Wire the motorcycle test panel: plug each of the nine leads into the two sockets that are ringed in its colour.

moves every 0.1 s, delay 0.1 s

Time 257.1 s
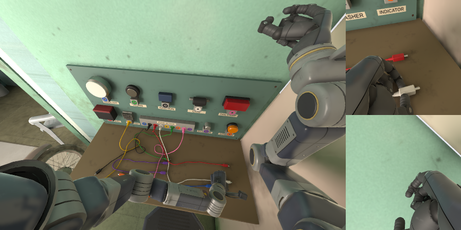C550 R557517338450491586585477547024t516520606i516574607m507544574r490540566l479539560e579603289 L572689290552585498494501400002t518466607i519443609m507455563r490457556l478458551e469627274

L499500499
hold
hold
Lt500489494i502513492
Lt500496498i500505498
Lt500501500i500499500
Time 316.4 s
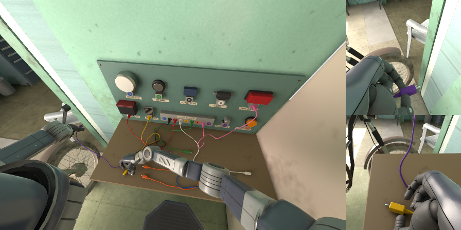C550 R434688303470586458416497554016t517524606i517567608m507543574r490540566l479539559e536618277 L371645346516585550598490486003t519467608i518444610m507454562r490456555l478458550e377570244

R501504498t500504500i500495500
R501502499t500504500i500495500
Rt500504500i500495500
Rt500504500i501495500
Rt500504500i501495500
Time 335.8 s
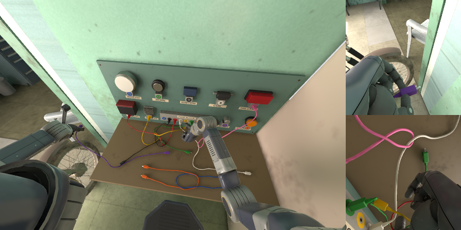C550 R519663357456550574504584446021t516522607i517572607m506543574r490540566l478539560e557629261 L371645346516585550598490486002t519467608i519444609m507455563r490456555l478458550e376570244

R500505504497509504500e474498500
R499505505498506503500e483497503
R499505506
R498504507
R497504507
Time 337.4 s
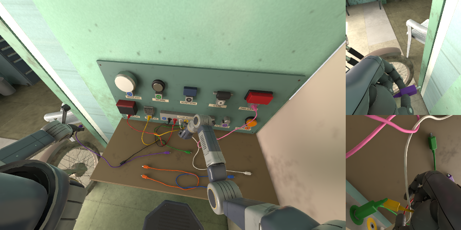C550 R516668364462551577493581442014t517526607i518567608m506543574r490540567l478539560e544627265 L371645346516585550598490485002t519467608i519444609m507455563r490456555l478458550e376570244

Rt500498500
Rt500503498i501495498m500500499r500500498l501500499
R501499499t500502500i500500501m500501500r500500499l501500500
Rt500505499i500496499m500500499r500500499l500500499
Rt500502501i500497501m500500501r500500501l500500501
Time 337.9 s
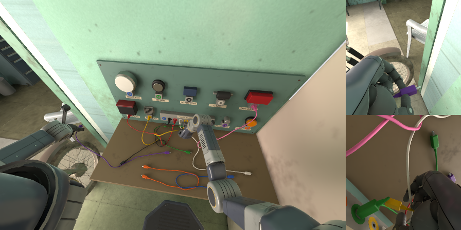C550 R516669365462551577493581442010t517528606i518563607m506543574r490540565l479539559e544626266 L371645346516585550598490486002t519467608i519444609m507455563r490456555l478458550e376570244

Rt500504500i500495500
Ri500496500
Rt500503500i500495500
Rt500503500i500495500
Rt500503500i500495500l500500499
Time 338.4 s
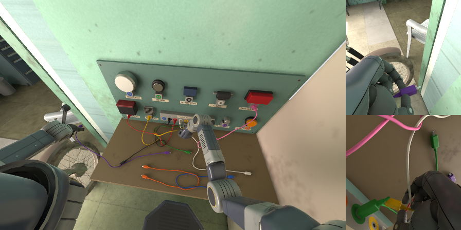C550 R516669365462551577493581442003t517533606i518558608m506543574r490540566l479539560e544626266 L371645346516585550598490485002t519467608i519444609m507455563r490456555l478458550e376570244

Rt500503500i500495500
Rt501504497i501494496m500500499r500500499
Rt503516489i504484488m500500497r500500497l501500498
Rt504526480i506476478l501500497
Rt505529477i507475477m500500497r500500497
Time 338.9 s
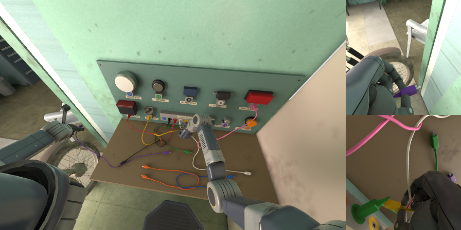C550 R516669365462551577493581442001t518533607i519555608m507543573r490540565l479539559e544626266 L371645346516585550598490485002t519467608i519444609m507455563r490456555l478458550e376570244

Rt504531476i507473476m500500497r500500497l501500497
Rm500500497r500500497
Rm500500497r500500497l500500498
Rt504530475i507472475m500500497r500500497l500500498
hold
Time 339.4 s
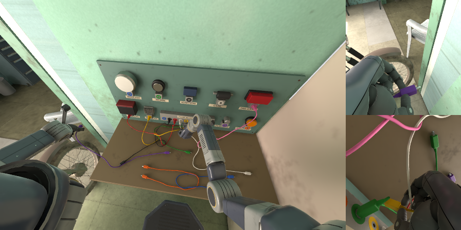C550 R516669365462551577493581442000t518535608i518556609m507543568r490540561l479539555e544626266 L371645346516585550598490485002t519467608i519444609m507455563r490456555l478458550e376570244

R501499498502498499500m500500497r500501497l500501498
R501499497505495497500
R502499497508492495500
R503498497509489494500m500501498r500501499l500501499
R504498496510489494500
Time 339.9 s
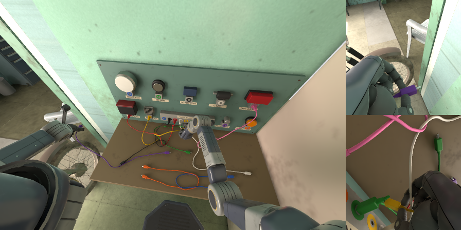C550 R516668364458548577500585448000t518535608i518556609m507543565r490541557l479540552e545628264 L371645346516585550598490486002t519467608i519444609m507455563r490456555l478458550e376570244

R504497497510489494500
R504497497510489493500m500501499r499501499l500501499
R503497498510489493500
R503497498510489494500t505531474i508470474r500501499
R504497498510489494500
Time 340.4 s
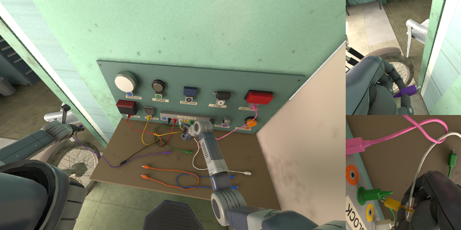C550 R517667363448540575521592466000t518535608i518556609m507545563r490542556l478542551e548630258 L371645346516585550598490485002t519467608i519444609m507455563r490456555l478458550e376570244

R504498498510489493500
R504498498510489493500t505531473i508469472r500501500
R504497498510488494500t505528476
R504497498510489494500t505524481
R504497499508491495500i507474478
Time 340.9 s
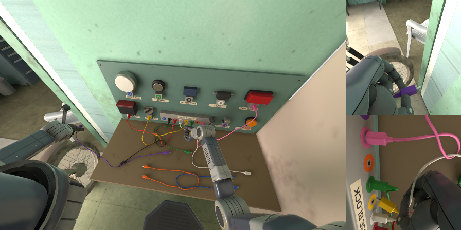C550 R518666363436533569537592490000t518543603i519551606m507545562r490543556l478542551e550632253 L371645346516585550598490485002t519467608i519444609m507455563r490456555l478458550e376570244

R503498498506494496500
R502499498503497498500
Ri507474476
Rt505524480
R501499499
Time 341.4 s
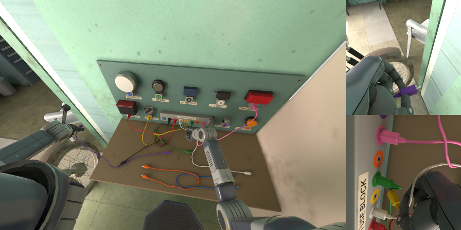C550 R519665363431531566543590502000t518544604i519551607m507545562r490543556l478542551e551632251 L371645346516585550598490485002t519467608i519444609m507455563r490456555l478458550e376570244

Rt504519489i505478486m500499502r500500501l500499501 Lt502483491
Rt500498510i499500508m500498504r500497503l501499504
Rt498472518i496530517m500497508r500496506l500499505
Rt498463516i496539513m500499506r500498505l501499505
Rt498466509i498542506m500500504r500500504l500499503
Ri500528499m499501505r500500502
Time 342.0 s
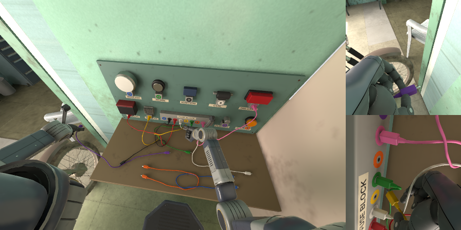C550 R519665363431531566543590502021t516523621i515574624m507542569r490539561l478540556e551632251 L371645346516585550598490485002t519467608i519444609m507455563r490456555l478458550e376570244

Ri500517497r500500502l500500502
Ri500507498r500500502
Ri500501499r500500502
Ri500496501r500500502
Ri500494501l501499501
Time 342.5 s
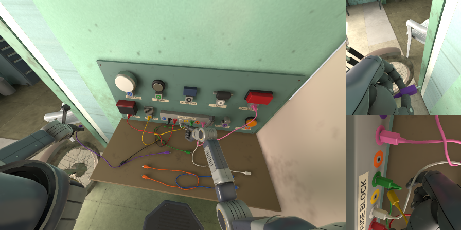C550 R519665363431531566543590502053t515505623i515602622m506543574r490540565l478540558e551632251 L371645346516585550598490486002t519467608i519444609m507455563r490456555l478458550e376570244

Rt499500500i500492501
Ri500492501
R501500498500501500500i500493501
R501500495499503499500t500499500
R501499491498506499500
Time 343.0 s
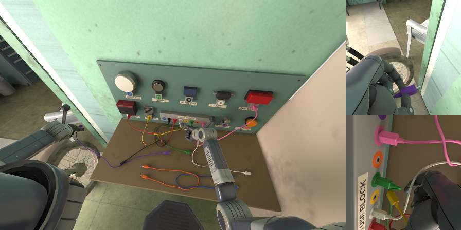C550 R519665362432531567543590501047t514505623i515591624m506543574r490540566l479539559e551632251 L371645346516585550598490485002t519467608i519444609m507455563r490456555l478458550e376570244

R501499488497509499500i500499500
R502500486496512498500
R502500485496513498500
R502500485496513498500
R501499485495513497500
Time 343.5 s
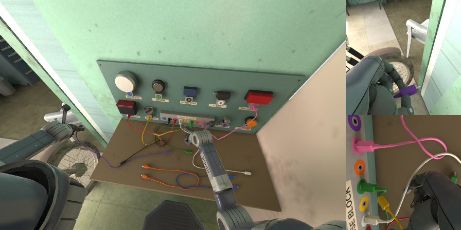C550 R520666356448538576545588486047t515504623i515590624m506543574r490540566l479539559e551633246 L371645346516585550598490485002t519467608i519444609m507455563r490456555l478458550e376570244

R500496485494512495500
R498493484493511492500
R496490484492511489500
R495489485491510488500e485496515
R495488485491510488500e472494512
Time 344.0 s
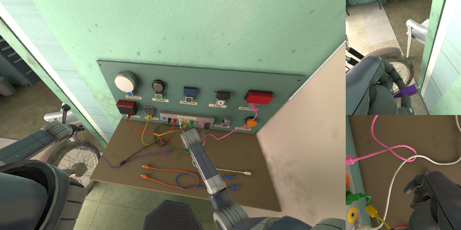C550 R520663348472554579552578465047t515504623i515590624m506543574r490540566l479539559e549633248 L371645346516585550598490486002t519467608i519444609m507455563r490456555l478458550e376570245

R495488485491509488500e463492507
R495489485491509488500e460490504
R496492487492507490500e466490503
R497495490494505493500e476491502
R499497494497503496500e486494502
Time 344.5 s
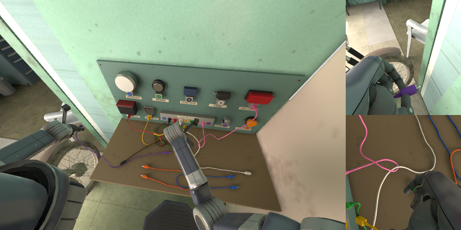C550 R518658341496569572559560446047t515504623i515590624m506543574r490540566l479539559e532629251 L371645346516585550598490486002t519467608i519444609m507455563r490456555l478458550e377570244

hold
hold
hold
Ri500499499
R500500501503499503500t501505495i500495492
R499501504505498506500t501510487i500495492
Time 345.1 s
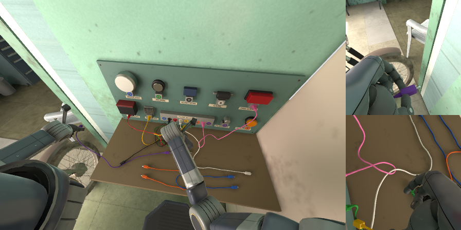C550 R518658340499570571560558444047t515504623i515589624m506543574r490540566l479539559e528628251 L371645346516585550598490485002t519467608i519444609m507455563r490456555l478458550e376570244

R498502507508496510500t501509486i500496493
R497503509510494513500t499504491i500496492
R497503510511494514500t499502500i500495498
R497503510511494514500t500512499i501486495m501500497r500501498l500500498
R497504510511494514500t500503499i500497500m501500500r500501500l500500501
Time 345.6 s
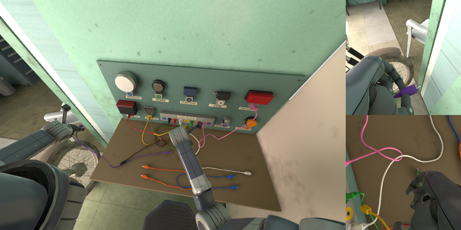C550 R515659345481557580551576458033t515514610i515580612m506543574r490540566l479539559e534631246 L371645346516585550598490485002t519467608i519444609m507455563r490456555l478458550e376570244

R496504511511494513500t501509496i501492497m500500498r500501498l500500499
R496504511509495510500t501512495i502489493m500500497r500500497l500500497
R497503510506497507500t502514495i503486492l501500497
R496504510t500490501i499510500m500500502r500500502l500500502
R496504510m500500502r500500502l500500502
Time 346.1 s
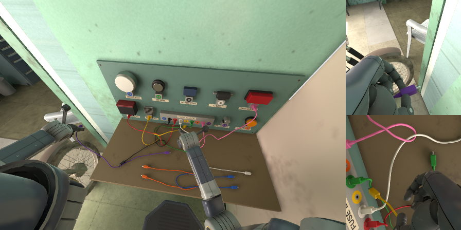C550 R512660352464537586536590476008t516530606i518564605m506543570r491540562l479539556e540633242 L371645346516585550598490485002t519467608i519444609m507455563r490456555l478458550e376570245

R497503508m500500504
R498502505r500500502l500500501
hold
hold
R501499499
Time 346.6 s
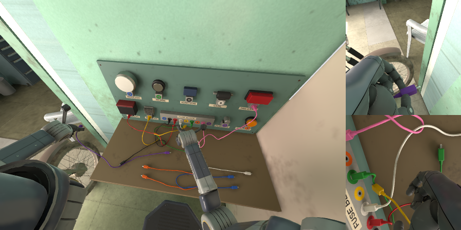C550 R511662356463537586536590477031t516515608i516579609m506543574r491540566l479539559e538632245 L371645346516585550598490485002t519467608i519444609m507455563r490456555l478458550e376570244

hold
Rt495502503i504494504
Rt493520502i506491505
Rt495528500i505491505
Rt498523500i502490504
Rt500512501i500490503
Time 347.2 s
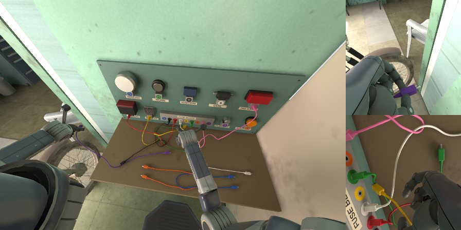C550 R510662356463537586536590477012t509530611i521572614m506543574r491540566l479539560e538632245 L371645346516585550598490486002t519467608i519444609m507455563r490456555l478458550e376570244

Rt500503502i499490502
Rt500500503i500490502
Rt500498503i500492502
Rt499497504i500496502
Rt498496505i500502504
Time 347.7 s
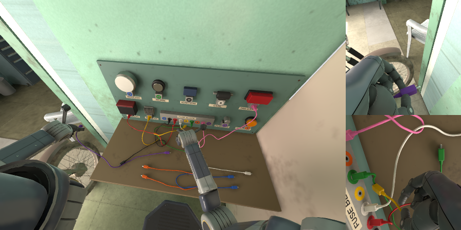C550 R510662356463537586536590477000t509541614i521557618m506543574r491540566l479539560e538632245 L371645346516585550598490485002t519467608i519444609m507455563r490456555l478458550e376570244

Rt498495505i500504504
Rt498495505i500505504
Rt498493505i500506504
Rt512493505
Rt523494503i500503501
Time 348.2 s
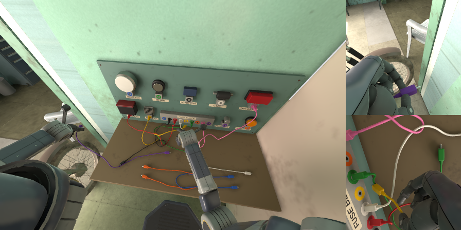C550 R510662356463537586536590477004t506534621i521562624m506543574r491540566l479539560e538632245 L371645346516585550598490485002t519467608i519444609m507455563r490456555l478458550e376570244

Rt523496501
hold
hold
Rt501500500
hold
hold
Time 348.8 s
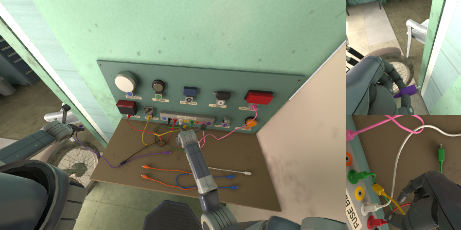C550 R510662356463537586536590477012t531527624i521565625m506543574r491540566l479539560e538632245 L371645346516585550598490485002t519467608i519444609m507455563r490456555l478458550e376570244

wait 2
R501501500
R501503500
R501504501
R501503501
hold
R501500499
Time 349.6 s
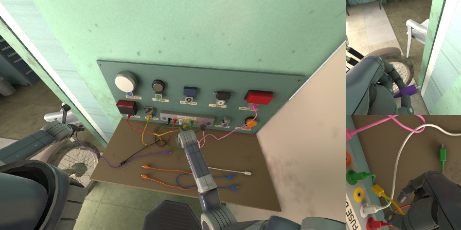C550 R510664357463537586536590477012t531527624i521565625m506543574r491540566l479539560e537631246 L371645346516585550598490486002t519467608i519444609m507455563r490456555l478458550e376570244

hold
hold
Rt489519498i500484497
Rt490523496i499479492
Ri499479491
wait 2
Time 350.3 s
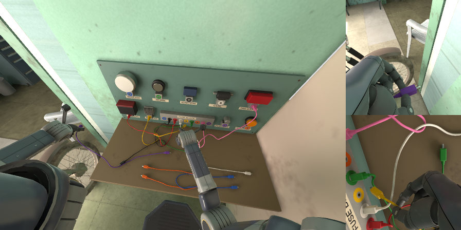C550 R510664357463537586536590477000t522541623i521554623m506543574r491540566l479539560e537631246 L371645346516585550598490485002t519467608i519444609m507455563r490456555l478458550e376570244

hold
hold
hold
hold
R500497498
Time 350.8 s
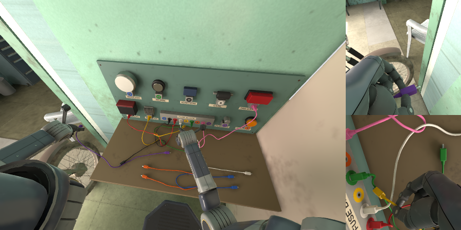C550 R510664357463537586536590477000t522541624i522553622m506543574r491540566l479539560e537631246 L371645346516585550598490485002t519467608i519444609m507455563r490456555l478458550e376570244

R499493497
R499489495
R498485494501500501500
R498483494
R497482493
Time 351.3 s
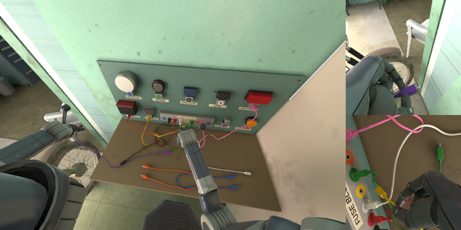C550 R510660355463536586535591477000t522541623i522553622m506543574r491540566l479539560e538632245 L371645346516585550598490485002t519467608i519444609m507455563r490456555l478458550e376570244

R498483491500499500500
R501487487500497500500
R504492482500495500500
R506497478500494500500
R507499476500493500500
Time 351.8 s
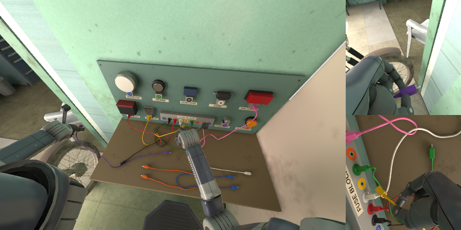C550 R509652349460536584536591478000t522541623i522553622m506543574r491540566l479539560e540632242 L371645346516585550598490485002t519467608i519444609m507455563r490456555l478458550e377570244

R507500475501492500500
R507500475501492500500
R507500475500492500500
R507501476500493500500
R507501478500493500500
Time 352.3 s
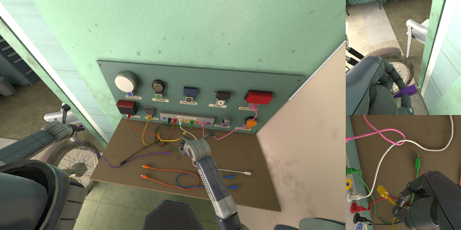C550 R512652336448536578539591484000t522541623i522553622m506543574r491540566l479539560e552634233 L371645346516585550598490486002t519467608i519444609m507455563r490456555l478458550e376570245

R505500483500495501500
R504500489500497501500
R502500494500498500500
hold
hold
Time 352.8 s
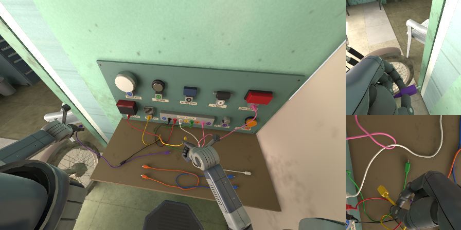C550 R514653329442536573540591487000t522541623i522553622m506543574r491540566l479539560e560634227 L371645346516585550598490486002t519467608i519444609m507455563r490456555l478458550e376570245

hold
hold
hold
hold
R501502497500499497500
